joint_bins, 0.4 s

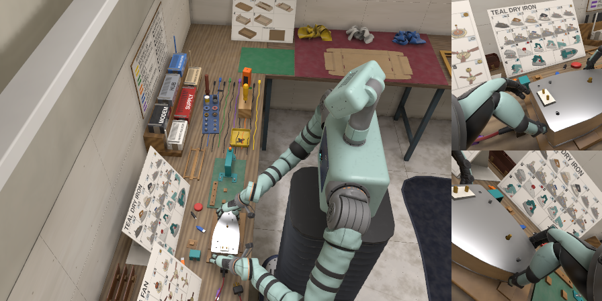R joints 16 11 -50 89 10 -78 82, 393 -26 53, 1 5 -100, 100 1 1, 63, tips 11 1 105, 19 81 106, 4 73 106. L joints 12 44 -53 95 16 -25 91, 389 157 54, 5 -57 -82, -100 -8 0, 63, tips 14 -2 105, 21 -77 105, 5 -77 105. Torso joints 401. Base. Camera 274 881 1487, 9 -67 -74, -99 -12 -1

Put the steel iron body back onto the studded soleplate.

128 129 128 129 129 128 127 152 128 128 128 128 128 128 128 128 128 128 132 128 129 130 131 127 195 127 129 128 127 128 128 128 128 128 128 128 128 128
